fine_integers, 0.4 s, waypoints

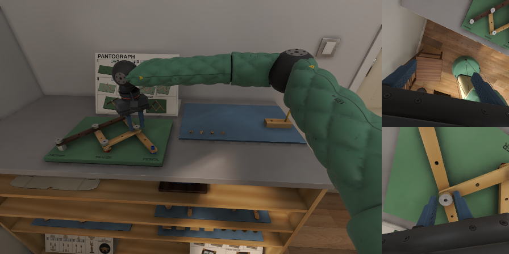R 755 142 66, 0 0 -100, -50 87 0, 34. L 548 542 485, 0 0 -100, 0 -100 0, 110. Base. Head -6 34. Camera 149 -4 466, 82 -10 -57, -11 -99 1
75525,14154,6623,8142,-30316,13,3422,54813,54248,48508,31409,4,-29,11000,0,0,0,-1125,5945

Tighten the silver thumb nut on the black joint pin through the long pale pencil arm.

75517,14156,6586,1566,-31432,20,22,54796,54230,48522,31403,5,-28,11000,-1,-4,1,-1120,5945
